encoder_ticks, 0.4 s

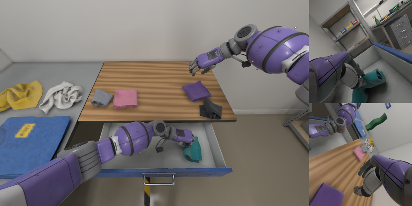R joints 98 37 -84 48 125 -66 -108, 640 -220 1006, 41 7 -91, -16 99 0, 35, tips 15 22 124, 21 72 125, 4 72 125, -12 72 122. L joints 53 8 -74 64 94 -34 -71, 375 -171 752, 0 -34 -94, 0 94 -34, 4, tips 15 -32 126, 22 -51 126, 3 -52 126, -13 -47 122. Torso joints 490. Base. Head 0 50. Camera 131 0 1378, 64 0 -77, 0 -100 0
3166,2472,1087,2593,3474,1301,818,35,15,22,124,21,72,125,4,72,125,-12,72,122,2650,2134,1212,2775,3112,1665,1243,4,15,-32,126,22,-51,126,3,-52,126,-13,-47,122,490,0,0,2048,2047,2616

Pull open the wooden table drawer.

3166,2472,1087,2593,3474,1301,818,36,15,21,124,21,72,125,4,72,125,-12,72,122,2652,2097,1198,2705,3091,1665,1242,0,19,-67,111,19,-31,117,5,-41,120,-13,-47,122,490,0,0,2048,2047,2614
